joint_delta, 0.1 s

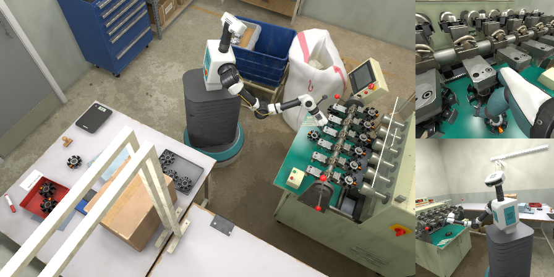R joints 46 19 76 -19 -72 91, 675 -472 862, 62 0 -78, 8 -100 6, 82, tips 14 2 125, 21 101 125, 3 97 125, -12 94 121, -28 95 107. Torso joints 222. Base. Camera -300 -1430 2469, 9 52 -85, 99 -17 0

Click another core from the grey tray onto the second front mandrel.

R513503511505480488485t505559484i499470503m501478498r500500500l500500500 B500500500
